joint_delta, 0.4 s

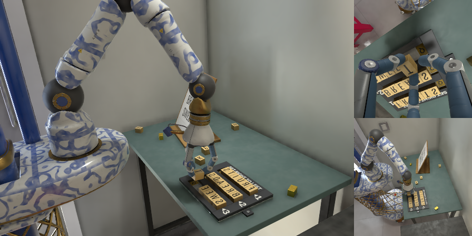R joints 12 34 -25 118 16 38 -75, 364 -214 68, -14 1 -99, 87 48 -11, 29, tips 0 -23 146, 16 10 144, -21 14 146. Torso joints 530. Base. Camera 7 -851 523, 40 84 -36, 88 -46 -8

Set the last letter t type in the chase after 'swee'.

R511517501486503497477485t500505498i499500500m503493498 B500500500
